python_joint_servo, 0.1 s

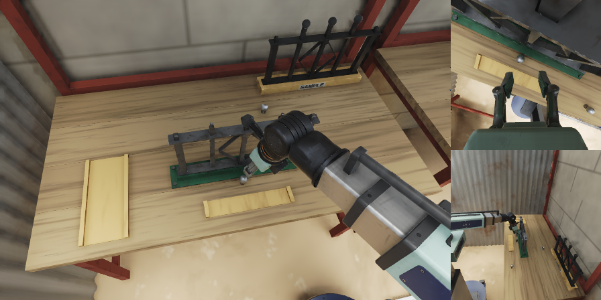R joints 66 81 49 49 -1 -67 -2, 297 -553 134, 9 -22 -97, -89 -45 2, 48. Torso joints 713. Base. Camera 461 -245 761, -12 -51 -85, -98 19 3
arm.servo_j([1.146, 1.413, 0.049, 0.049, -0.015, -1.171, -0.042])
arm.gripper.move(0.048)
torso.move(0.713)
base.move(0.000, 0.000, 0.000)

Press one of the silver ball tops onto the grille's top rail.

arm.servo_j([1.113, 1.336, 0.052, 0.052, -0.052, -1.072, 0.156])
